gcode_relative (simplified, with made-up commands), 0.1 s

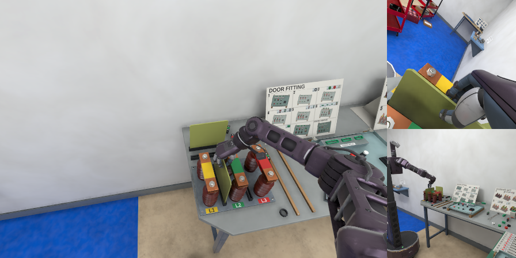R 479 -181 194, 0 0 -100, 1 100 0, 10, tips 14 24 104, 20 46 105, 5 47 105, -8 34 49, -18 33 44. Base. Head -9 49. Camera 129 -15 821, 65 -10 -75, -15 -99 0

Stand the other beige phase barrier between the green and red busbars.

G91 G1 X0.0 Y0.0 Z0.0 A0.0 B0.0 C0.0 S14.6
M100 (thumb) -0.2 -1.1 -0.2
